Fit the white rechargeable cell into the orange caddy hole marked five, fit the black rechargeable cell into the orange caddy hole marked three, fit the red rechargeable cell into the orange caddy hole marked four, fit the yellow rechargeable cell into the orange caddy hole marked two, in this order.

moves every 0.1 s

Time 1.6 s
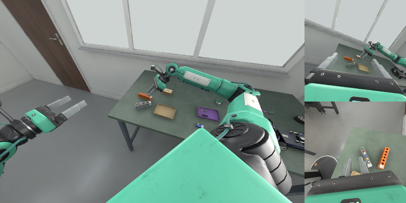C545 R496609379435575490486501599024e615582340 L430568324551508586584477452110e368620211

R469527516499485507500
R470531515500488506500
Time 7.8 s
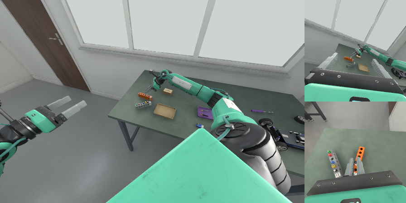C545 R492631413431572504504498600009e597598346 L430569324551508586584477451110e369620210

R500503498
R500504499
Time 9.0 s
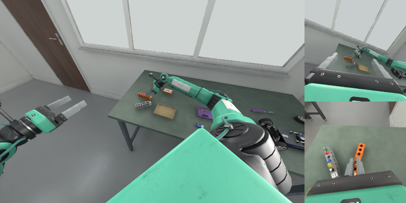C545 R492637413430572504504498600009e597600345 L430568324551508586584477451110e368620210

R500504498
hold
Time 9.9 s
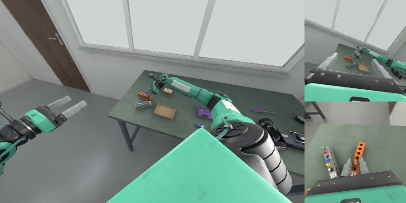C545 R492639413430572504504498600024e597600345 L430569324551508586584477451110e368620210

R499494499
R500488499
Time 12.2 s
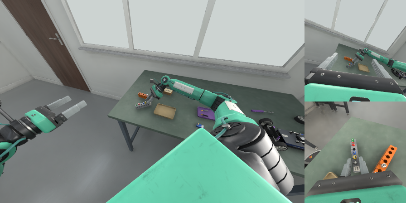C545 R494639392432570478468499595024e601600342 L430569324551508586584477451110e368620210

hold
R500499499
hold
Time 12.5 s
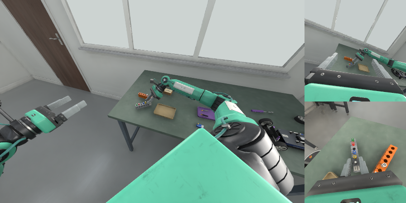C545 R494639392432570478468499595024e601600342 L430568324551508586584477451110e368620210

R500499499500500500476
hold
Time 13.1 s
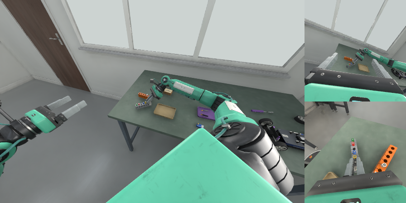C545 R494638392432570478468500595009e601600342 L430568324551508586584477451110e368620210

R500484499
R500479499
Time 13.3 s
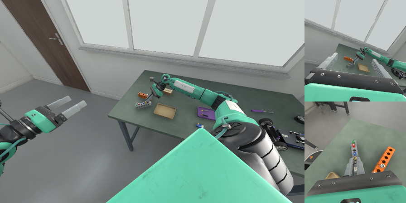C545 R494635392432570478468499595009e602599343 L430568324551508586584477451110e368620210

R499476500
R495476509500503500500
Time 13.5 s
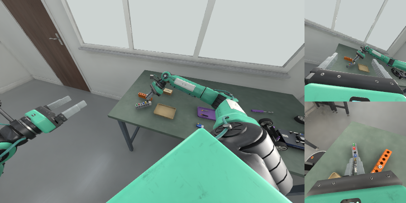C545 R494629393432570478469499595009e602597343 L430568324551508586584477451110e368620210

R491479520500508500500
R487486529500513500500
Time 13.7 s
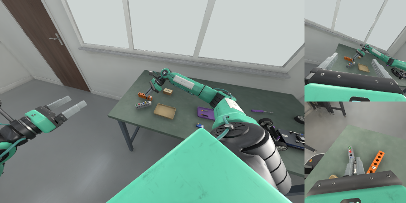C545 R492625398431570483476500597009e600597345 L430568324551508586584477451110e368620210

R485494534500516500500
R485499535501517500500
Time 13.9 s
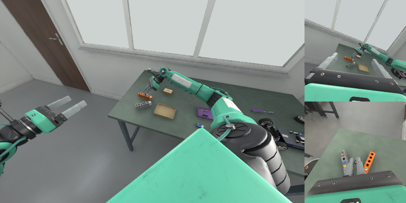C545 R488625406429570491488500599009e596597347 L430569324551508586584477452110e368620210

R485503534501517500500
R488508528501512500500
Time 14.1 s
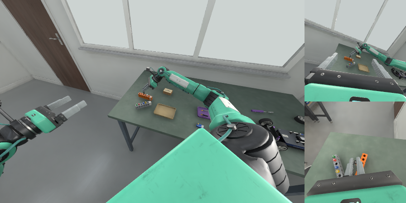C545 R486626414429570499499500600009e592598349 L430568324551508586584477451110e368620210

R491512520501506500500
R496510510
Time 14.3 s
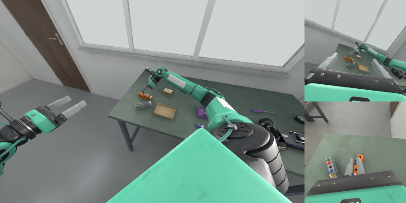C545 R484629417429570502502500600009e589599350 L430568324551508586584477452110e369620210

R499505503500501500500
hold
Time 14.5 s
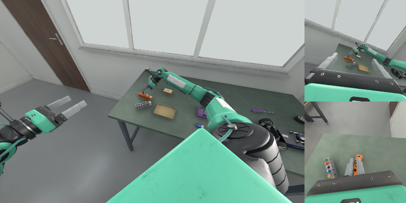C545 R484630418429570502503500600009e588599350 L430568324551508586584477451110e368620210

hold
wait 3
R501499498
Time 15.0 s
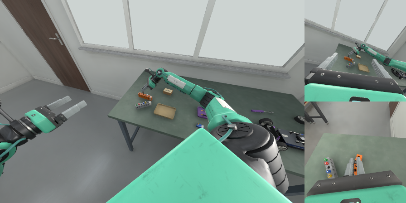C545 R484630418429570502503500600009e588600350 L430568324551508586584477451110e368620210

R501501497
R501502497
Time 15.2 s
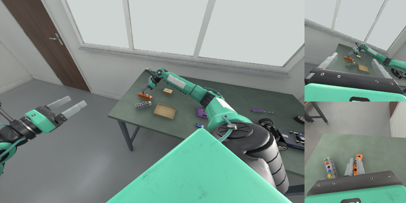C545 R484630418429570502503500600009e589600350 L430568324551508586584477451110e368620210

R500503498
R500504498
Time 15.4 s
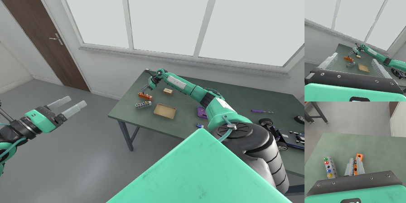C545 R484631418429570502503500600009e589600350 L430568324551508586584477451110e368620210

R500504498
R501505498501500500500
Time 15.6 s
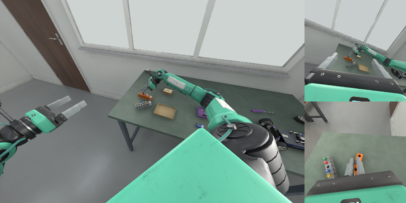C545 R484632417429570502503500600009e589600349 L430568324551508586584477451110e368620210

R500504499
R500503499
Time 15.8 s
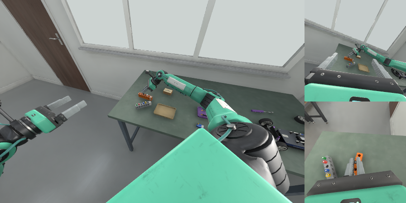C545 R484633417429570503503499600009e589601349 L430568324551508586584477451110e368620210

R500503499
R500504499
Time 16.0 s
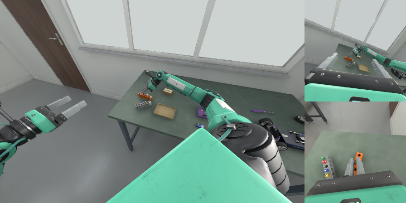C545 R484634417429570503503499600009e589601349 L430568324551508586584477451110e368620210

R500504499
R500503499
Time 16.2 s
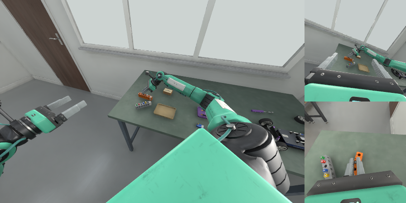C545 R484636417429570503503499600009e589602349 L430568324551508586584477451110e368620210

R500503499
R500504498
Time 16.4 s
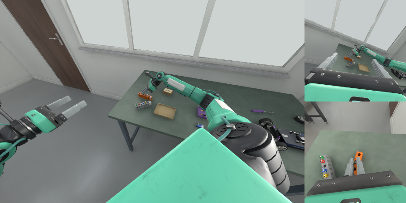C545 R484636417429570503503499600009e588602349 L430568324551508586584477451110e368620210

R500504498
R500503499
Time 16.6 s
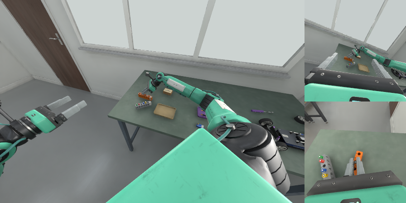C545 R484638417429570503503499600009e588602348 L430568324551508586584477451110e368620210

R500503499
R500503499
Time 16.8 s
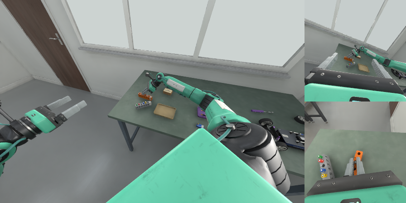C545 R484639417429570503503499600009e588603348 L430568324551508586584477451110e368620210

hold
hold
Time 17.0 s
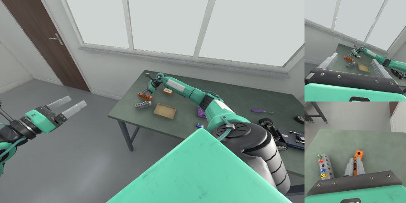C545 R484639417428570503503499600009e588603348 L430568324551508586584477451110e368620211

hold
R501500499500500500515
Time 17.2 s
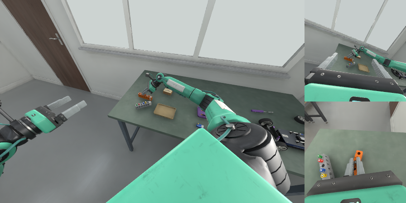C545 R484639417428570503503499600013e588603348 L430569324551508586584477451110e368620210

hold
R500499499
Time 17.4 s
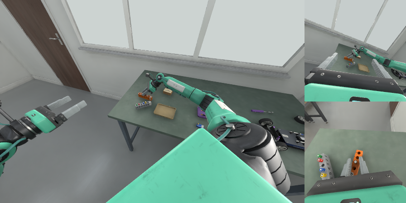C545 R484639417428570502503499600024e588603348 L430569324551508586584477451110e368620210

hold
R500494499
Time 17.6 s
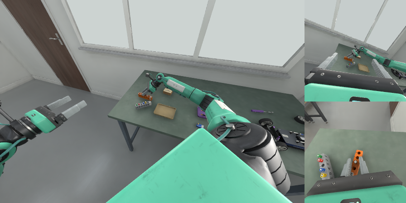C545 R484639417428570502503499600024e588603348 L430568324551508586584477451110e368620210

R500487499
R499480492500498500500
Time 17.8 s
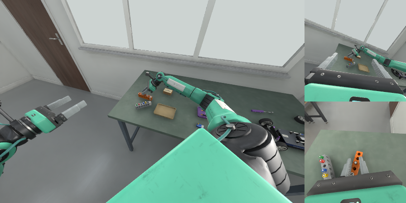C545 R484636417428570502502499600024e589602348 L430568324551508586584477451110e368620210

R496476479500494500500
R493479467500489500500
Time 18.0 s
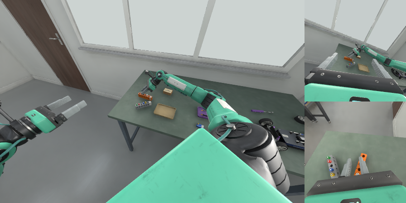C545 R483631412428570498497499600024e590600349 L430568324551508585584477451110e368620210

R491487459500485500500
R491495455500483500500
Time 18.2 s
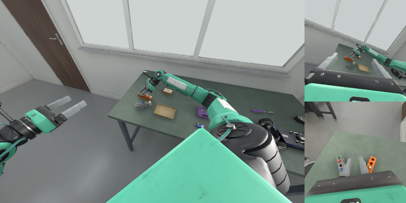C545 R481629403429570490485499599024e591600348 L430568324551508585584477451110e368620210

R491500454499482500500
R493504459499486500500
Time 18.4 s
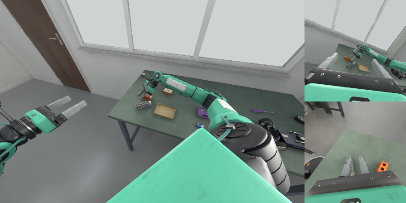C545 R479630393431570481472499596024e591601348 L430568324551508586584477451110e368620210

R494508468500492501500
R496508480500496501500
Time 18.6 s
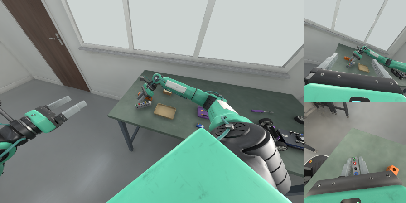C545 R478632387432570478468499595024e592602347 L430568324551508585584477451110e369620210

R499506490
hold
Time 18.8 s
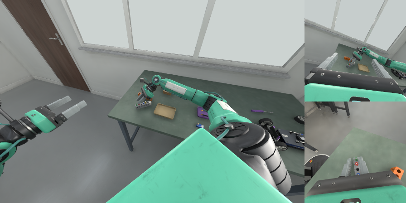C545 R477633386432569477467499594024e592603346 L430568324551508586584477451110e368620210

R500500499
hold
hold
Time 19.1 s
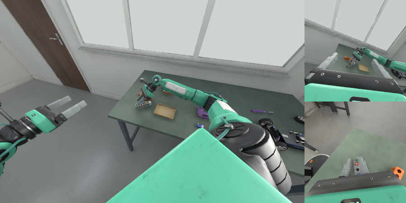C545 R477633386432569477467499594024e592603346 L430568324551508586584477451110e368620210

R500509500
R500517500
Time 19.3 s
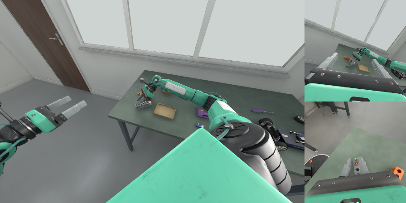C545 R477635386432569477467499594024e592603346 L430568324551508586584477451110e368620211

R500514499
R500506499
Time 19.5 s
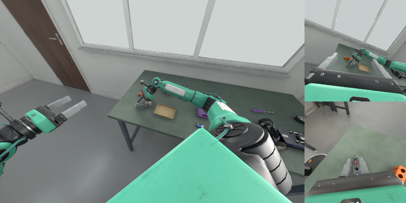C545 R477638386432569477467499594024e592605346 L430569324551508586584477451110e369620210

hold
hold
